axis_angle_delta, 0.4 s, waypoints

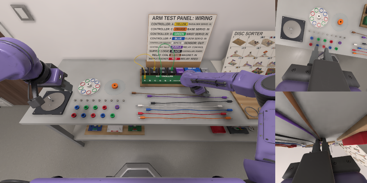R 562 -440 20, -3 -77 -64, 100 -3 0, 11. L 421 291 245, 37 0 -93, 0 -100 0, 21. Head 0 52. Camera 124 1 594, 62 0 -78, 0 -100 0

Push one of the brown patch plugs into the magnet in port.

right position: 0.8 -0.9 4.8; rotation: 0.57 -0.59 -0.58 8.1; gripper: 0.0
left position: 0.1 -0.1 0.0; rotation: 0.55 0.81 -0.17 0.1
head: -0.6 0.0
